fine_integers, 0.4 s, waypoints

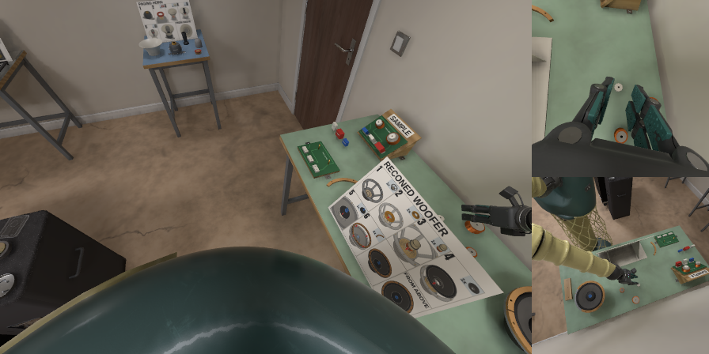R 763 -355 158, 48 28 -83, 51 -86 0, 32. Base. Camera 113 38 807, 51 32 -80, 53 -85 0
76333,-35511,15841,-27664,-7611,-8409,3203,0,0,0

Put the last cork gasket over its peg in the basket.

82122,-23697,14509,-24104,-12979,-7797,3203,6,0,3
